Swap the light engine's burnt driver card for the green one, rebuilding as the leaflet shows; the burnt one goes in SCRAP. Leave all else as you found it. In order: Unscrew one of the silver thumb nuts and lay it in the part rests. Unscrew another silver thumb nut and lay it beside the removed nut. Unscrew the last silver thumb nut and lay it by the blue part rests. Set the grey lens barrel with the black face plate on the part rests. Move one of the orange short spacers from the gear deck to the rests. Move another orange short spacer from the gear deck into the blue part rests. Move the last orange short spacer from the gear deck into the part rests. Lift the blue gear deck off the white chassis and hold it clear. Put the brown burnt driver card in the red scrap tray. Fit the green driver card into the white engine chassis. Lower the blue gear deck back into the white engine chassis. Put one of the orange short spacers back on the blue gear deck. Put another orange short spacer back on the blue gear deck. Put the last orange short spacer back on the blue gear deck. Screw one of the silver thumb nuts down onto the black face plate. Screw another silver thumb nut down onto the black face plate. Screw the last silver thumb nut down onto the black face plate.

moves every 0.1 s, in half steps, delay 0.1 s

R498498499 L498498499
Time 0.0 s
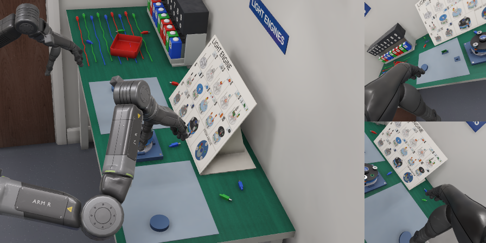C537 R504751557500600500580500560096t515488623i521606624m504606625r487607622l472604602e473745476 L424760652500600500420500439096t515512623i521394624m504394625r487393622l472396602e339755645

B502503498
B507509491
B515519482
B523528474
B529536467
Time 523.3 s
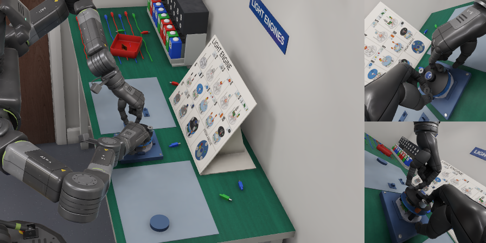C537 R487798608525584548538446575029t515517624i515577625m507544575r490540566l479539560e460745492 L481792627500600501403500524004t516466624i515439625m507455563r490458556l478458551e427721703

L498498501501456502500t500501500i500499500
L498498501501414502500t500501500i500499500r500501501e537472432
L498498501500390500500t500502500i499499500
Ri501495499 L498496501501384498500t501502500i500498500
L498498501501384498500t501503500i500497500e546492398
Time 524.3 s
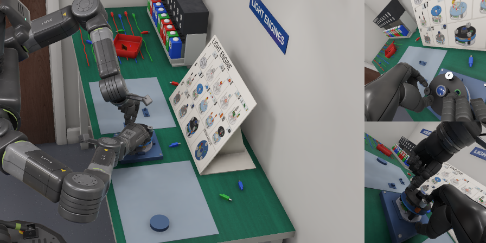C537 R487798607525584548538446575029t515517624i515577625m507544575r490540566l479539560e460745492 L481792627500600500477500403012t516471625i515434626m507456567r490459560l478460553e443718671

L498498501502428499500m499500502
L497500503m499500502r500500504l500500502
L497498503500496500500
Lm500500502r500500501
Lm500500502r500500501l500500502
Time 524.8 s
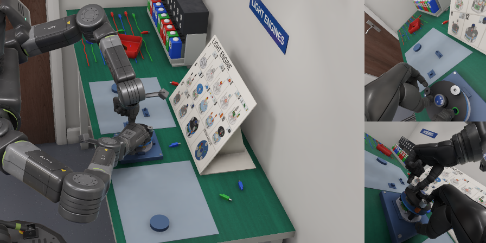C537 R487798607525584548538446575029t515517624i515577625m507544575r490540566l479539560e460745492 L480792627500600501518501402012t516472625i515433626m506456570r490460565l478461557e446725665

Ri500494500 Lt499495500i500506500m500501504l501500502
hold
Lt499495500i500506500m500500502
Lt500500499i501506500
Lt500497499i500503499
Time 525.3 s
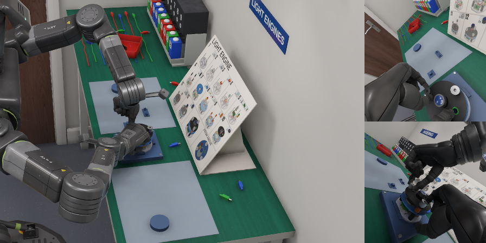C537 R487798607525584548538446575029t515517624i515577626m507544575r490540566l479539560e460745492 L480792627500600501518501402006t515469625i515439626m506457574r490460566l479461559e446725665

Lt501492498i501507498m500500499r500500499
Ri501495499 L500500500500524500500t501487497i501510496m500500497r500500497l500500497e495486504
L500500500500566500500t501486496i502511496e483464515
L499498502500602500500t501488496i502512496m500500497r500500497e474452534
L497498503498616501500m500500497r500500497l500500498
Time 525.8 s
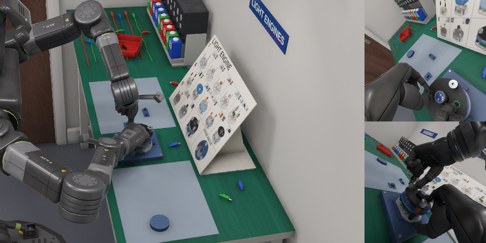C537 R487798607525584548538446575029t515517624i515577625m507544575r490540566l479539560e460745492 L481792627500600501490501400004t515467624i515440626m506456572r490460563l479460557e445722666

L499498502498618501500m500500497l501499498
L498498501500616500500t501488497m500500497r500500497l501499498
L498498501500616500500m500500497r500500497l500499498
L498498501500616500500
L498498501498616501500m500500497r500499497l500500498e450522605
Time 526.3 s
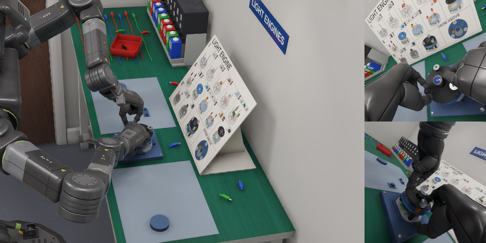C537 R487798607525584548538446575029t515517624i515577625m507544575r490540566l479539560e460745492 L481793627500600501411500455005t515467624i516440626m506456567r491460559l479459553e437718685

Ri500494500 L496498501500614500500
L496498501500592500500m500500497l500499498
L498498501500548500500r499499499
hold
L498498501498502501500t500490497m500499499r499498499
